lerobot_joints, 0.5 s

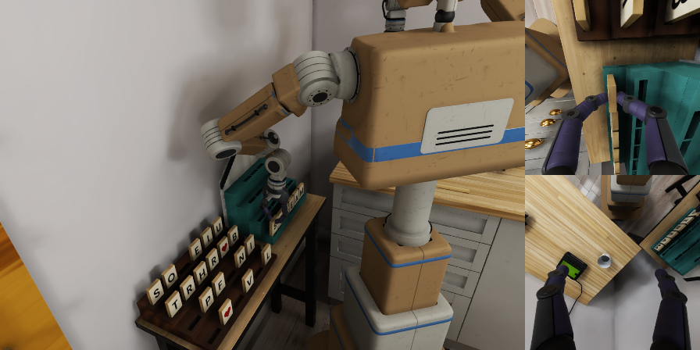R joints 126 3 -106 80 -84 38 73, 397 -101 1304, 0 0 -100, 0 100 0, 126, tips 0 -74 146, 0 74 147. L joints 33 53 -75 105 -63 -45 -1, 247 351 890, 7 9 -99, 61 78 12, 7, tips 0 12 146, 0 -12 146. Torso joints 716. Base. Camera -705 515 1646, 85 -12 -51, -18 -98 -6
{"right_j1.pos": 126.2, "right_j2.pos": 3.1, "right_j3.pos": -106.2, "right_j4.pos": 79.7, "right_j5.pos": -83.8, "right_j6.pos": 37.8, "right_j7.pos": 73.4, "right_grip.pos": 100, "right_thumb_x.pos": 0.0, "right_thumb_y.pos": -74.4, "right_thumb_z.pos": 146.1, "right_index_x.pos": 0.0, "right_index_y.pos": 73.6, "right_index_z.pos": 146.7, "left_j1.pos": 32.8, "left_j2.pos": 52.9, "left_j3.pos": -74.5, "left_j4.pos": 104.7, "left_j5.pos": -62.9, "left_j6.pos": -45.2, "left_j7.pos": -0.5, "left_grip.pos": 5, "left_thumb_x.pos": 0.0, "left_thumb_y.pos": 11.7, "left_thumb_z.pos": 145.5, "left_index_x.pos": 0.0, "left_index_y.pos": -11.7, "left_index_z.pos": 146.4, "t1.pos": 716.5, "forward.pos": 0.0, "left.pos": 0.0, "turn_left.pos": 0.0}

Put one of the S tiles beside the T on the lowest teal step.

{"right_j1.pos": 126.2, "right_j2.pos": 3.1, "right_j3.pos": -106.2, "right_j4.pos": 79.7, "right_j5.pos": -83.8, "right_j6.pos": 37.8, "right_j7.pos": 73.4, "right_grip.pos": 100, "right_thumb_x.pos": 0.0, "right_thumb_y.pos": -74.4, "right_thumb_z.pos": 146.1, "right_index_x.pos": 0.0, "right_index_y.pos": 73.6, "right_index_z.pos": 146.8, "left_j1.pos": 31.8, "left_j2.pos": 52.2, "left_j3.pos": -75.1, "left_j4.pos": 102.2, "left_j5.pos": -59.3, "left_j6.pos": -45.2, "left_j7.pos": -3.9, "left_grip.pos": 0, "left_thumb_x.pos": 0.0, "left_thumb_y.pos": 1.9, "left_thumb_z.pos": 141.3, "left_index_x.pos": 0.0, "left_index_y.pos": 4.1, "left_index_z.pos": 139.3, "t1.pos": 716.5, "forward.pos": 0.0, "left.pos": 0.0, "turn_left.pos": 0.0}
